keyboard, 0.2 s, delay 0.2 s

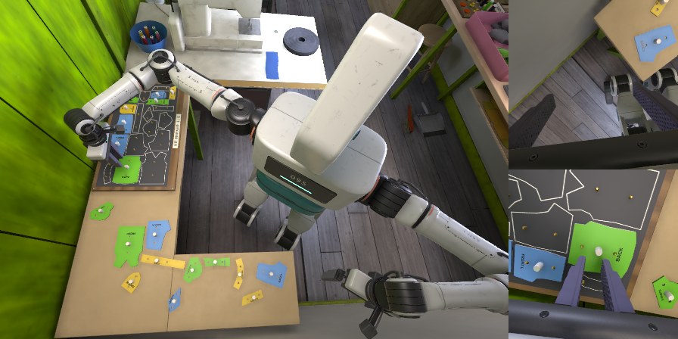R -451 886 409, 0 100 0, 10 0 -99, 26. L 335 758 -35, 0 100 0, -86 0 51, 128. Base. Camera 958, 8 91 40, 100 -9 0

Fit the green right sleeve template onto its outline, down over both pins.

R> a14 f1 s53 q14
